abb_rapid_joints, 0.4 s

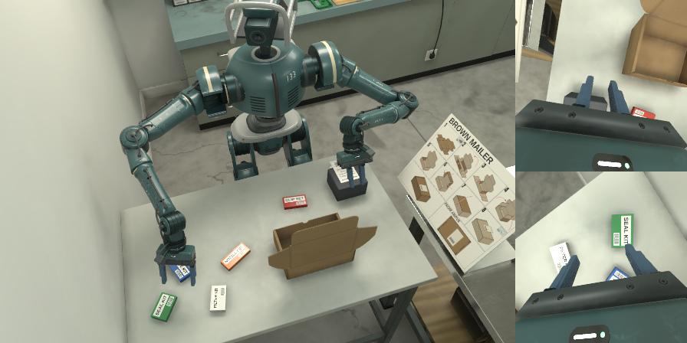R joints 92 62 -112 81 72 -50 -131, 577 -462 104, 43 -17 -89, -35 -94 2, 83. L joints 50 52 -54 132 49 -96 -115, 424 200 164, 44 0 -90, 0 -100 0, 28. Torso joints 436. Base. Camera 1217 -277 1284, -64 11 -76, 25 96 -8
T_ROB_R: MoveAbsJ [92.3,61.8,-112.5,80.6,72.1,-50.4,-130.6], vmax, fine, tool0;
T_ROB_R: g_MoveTo 83.4;
T_ROB_L: MoveAbsJ [49.9,52.2,-54.2,131.7,48.8,-96.3,-115.3], vmax, fine, tool0;
T_ROB_L: g_MoveTo 28.2;
Set_torso [435.7];
Set_base [0.0,0.0,0.0];

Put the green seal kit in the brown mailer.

T_ROB_R: MoveAbsJ [87.8,56.9,-112.5,62.3,77.0,-45.4,-133.1], vmax, fine, tool0;
T_ROB_L: MoveAbsJ [49.6,52.3,-54.4,131.6,48.4,-95.9,-115.3], vmax, fine, tool0;
Set_torso [438.1];
Set_base [0.2,0.1,0.0];
